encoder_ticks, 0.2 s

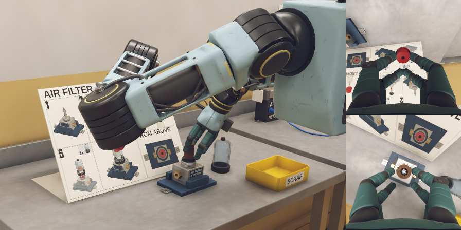R joints 68 27 -94 102 -132 66 -36, 477 -4 112, 35 20 -91, 49 -87 0, 33, tips 18 -25 131, 19 25 131, -19 25 131, -19 -25 131. L joints 33 57 -40 120 -132 87 133, 484 253 187, 37 2 -93, 5 100 4, 20, tips 19 17 131, 19 -19 131, -19 -6 127, -19 5 127. Torso joints 831. Base. Camera -535 913 585, 75 -61 -27, -62 -78 6
2822,2354,982,3212,548,2800,1636,33,18,-25,131,19,25,131,-19,25,131,-19,-25,131,2425,2692,1591,3417,547,3043,3566,20,19,17,131,19,-19,131,-19,-6,127,-19,5,127,831,0,0,2048

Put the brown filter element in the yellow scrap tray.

2822,2359,981,3215,548,2798,1635,34,18,-25,131,19,25,131,-19,25,131,-19,-25,131,2426,2690,1590,3417,545,3044,3567,6,19,2,125,19,5,121,-19,3,122,-19,-4,122,831,0,0,2048
